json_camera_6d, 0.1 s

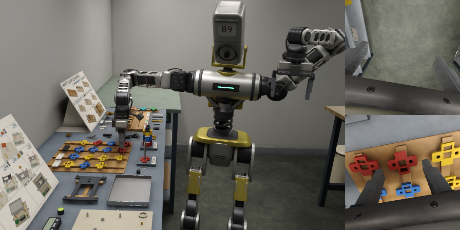R -230 126 1423, -4 96 29, 5 29 -95, 64. L 427 -73 1129, -4 96 29, 98 10 -19, 110. Base. Camera 595, 4 -96 -29
{"right": {"position": [-0.230, 0.126, 1.423], "rotation": [0.998, 0.025, 0.063, 0.053, 0.292, -0.955], "gripper": 0.064}, "left": {"position": [0.427, -0.073, 1.129], "rotation": [0.208, -0.278, 0.938, 0.977, 0.098, -0.188], "gripper": 0.110}, "base": [0.000, 0.000, 0.000]}

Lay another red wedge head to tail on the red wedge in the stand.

{"right": {"position": [-0.231, 0.138, 1.427], "rotation": [0.998, 0.026, 0.062, 0.052, 0.293, -0.955], "gripper": 0.064}, "left": {"position": [0.427, -0.073, 1.129], "rotation": [0.208, -0.278, 0.938, 0.977, 0.098, -0.188], "gripper": 0.110}, "base": [0.000, 0.000, 0.000]}
